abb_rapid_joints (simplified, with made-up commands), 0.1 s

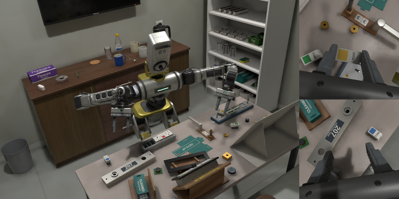R joints 152 80 -120 131 82 -102 -102, 371 -372 173, 49 -33 -81, -56 -83 0, 61. L joints 95 79 -75 118 -68 74 -21, 402 242 115, 27 -50 -82, -88 -47 0, 44. Torso joints 237. Base. Camera 1563 -636 1084, -80 30 -52, 39 91 -9
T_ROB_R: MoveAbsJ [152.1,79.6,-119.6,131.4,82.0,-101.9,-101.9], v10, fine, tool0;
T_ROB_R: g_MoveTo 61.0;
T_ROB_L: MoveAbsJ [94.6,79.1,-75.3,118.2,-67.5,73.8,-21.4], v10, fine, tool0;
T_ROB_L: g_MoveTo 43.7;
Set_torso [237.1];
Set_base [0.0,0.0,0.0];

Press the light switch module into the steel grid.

T_ROB_R: MoveAbsJ [152.2,79.6,-119.6,131.3,82.0,-101.9,-101.9], v10, fine, tool0;
T_ROB_L: MoveAbsJ [96.5,71.6,-77.1,121.6,-70.7,70.9,-12.7], v400, fine, tool0;
T_ROB_L: g_MoveTo 33.7;
Set_base [-0.1,0.0,0.0];
